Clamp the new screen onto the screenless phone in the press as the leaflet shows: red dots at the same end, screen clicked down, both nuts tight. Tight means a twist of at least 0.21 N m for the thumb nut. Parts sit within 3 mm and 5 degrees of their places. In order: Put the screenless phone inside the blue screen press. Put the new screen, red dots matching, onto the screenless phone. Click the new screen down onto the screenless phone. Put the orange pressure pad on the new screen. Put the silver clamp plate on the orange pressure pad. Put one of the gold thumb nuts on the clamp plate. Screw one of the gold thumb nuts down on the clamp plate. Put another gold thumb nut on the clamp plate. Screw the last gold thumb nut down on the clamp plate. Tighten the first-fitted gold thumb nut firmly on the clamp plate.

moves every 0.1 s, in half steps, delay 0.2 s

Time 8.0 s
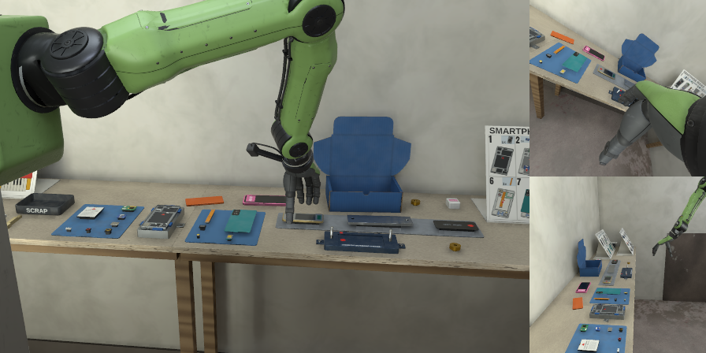C520 R517620521500600500533500594096t515488623i521606624m504606625r487607622e515510459

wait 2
Ri501500500r500489501
Ri502500500m501500500r500458494
Rm502500500r502436467
Rm502500500r503447447
Ri501500500r502475456
Rr501495477
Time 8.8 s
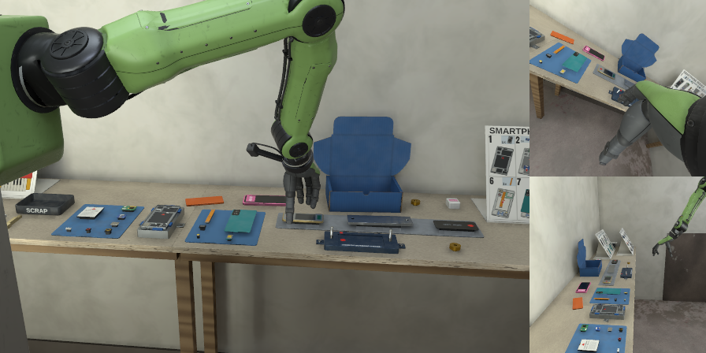C520 R517620521500600500534500594096t515488623i523605624m505606625r488552605e515510459

Rr500499493
Rr500500495
Rr500501496 B501500502
B502500506
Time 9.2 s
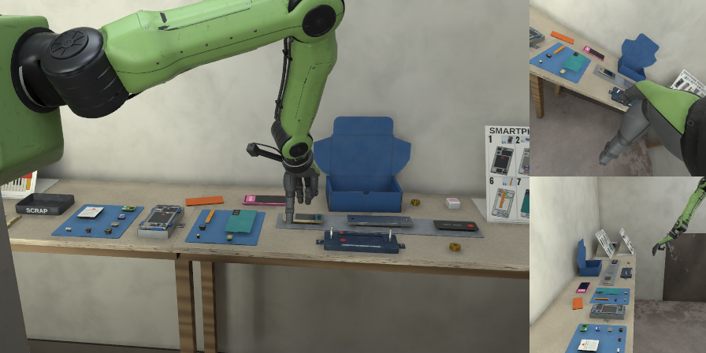C520 R517620521500600500534500594096t515488623i524605624m506606625r490539570e515510459

B504500512
B506500518
B508500525
R498500504 B510500531
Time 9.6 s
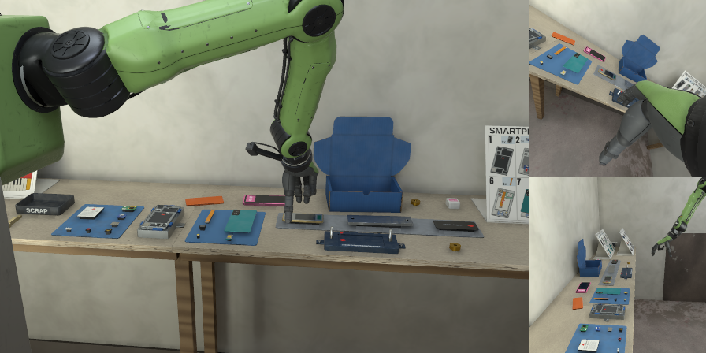C520 R516619525500600500531500595096t515488623i524605624m506606625r490540566e515510464

B512500536
B514501541
B516501547
B517501552
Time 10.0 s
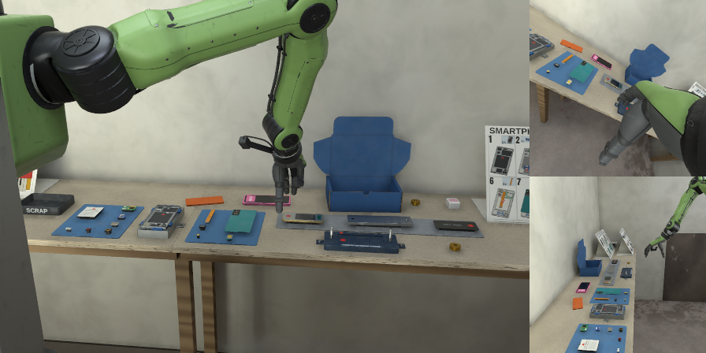C520 R510619538500600500524500597096t515488623i524605624m506606625r490540566e514510476

B519501556
B520501561
B522501566
R496500502 B523502570
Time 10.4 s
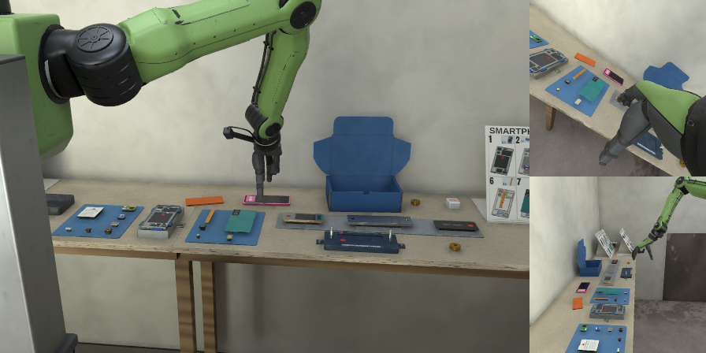C520 R494619565500600500507500600096t515488623i524605624m506606625r490540566e507510509

B525502574
B526502577
B527502578
B528502582
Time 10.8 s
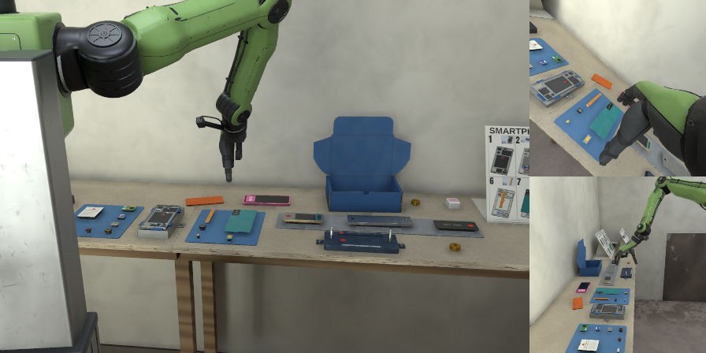C520 R468620594500600500487500599096t515488623i524605624m506606625r490540566e492509542

R498498500 B528502584
B528503586
B529503588
B530503588
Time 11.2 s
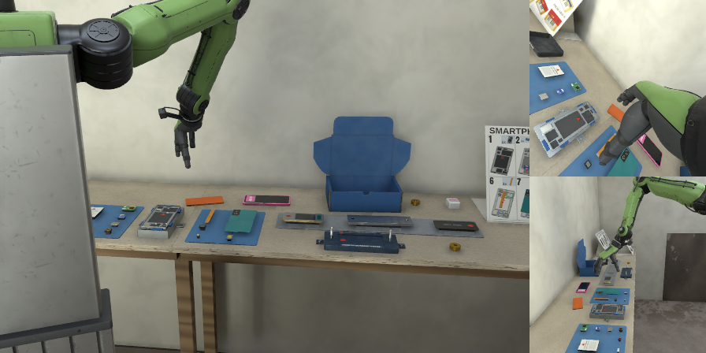C520 R436620617500600500466500594096t515488623i524605624m506606625r490540566e474509567

B530503587
B530503588
B530503587
B530503587
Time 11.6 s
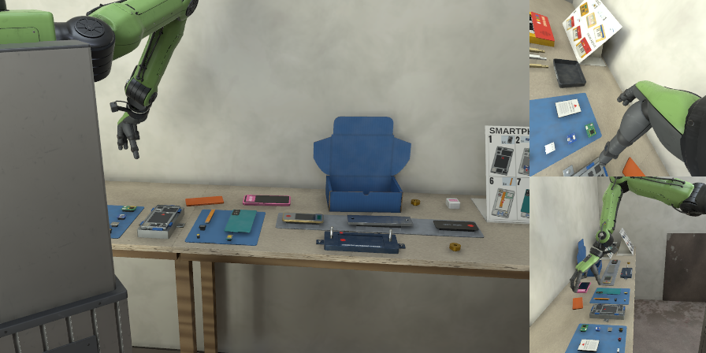C520 R386620636500600500441500580096t515488623i524605624m506606625r490540566e431509603

B529503586
B528503585
B527503582
B527503579
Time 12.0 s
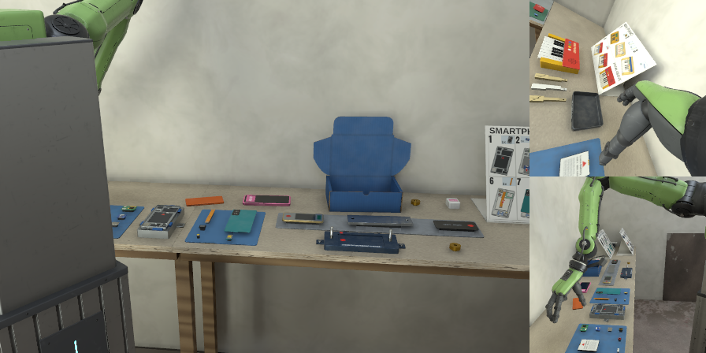C520 R338620641500600500422500563096t515488623i524605624m506606625r490540566e391509620

B526503576
B525503573
B524502571
B522502566
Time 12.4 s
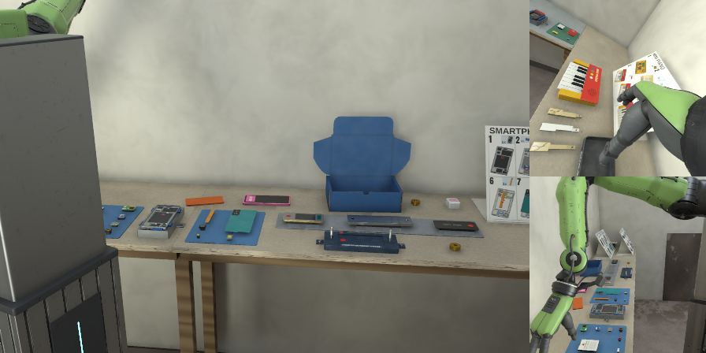C520 R295619635500600500410500543096t515488623i524605624m506606625r490540566e352509626

B521502563
B520502560
B518502554
R500500500 B516502548
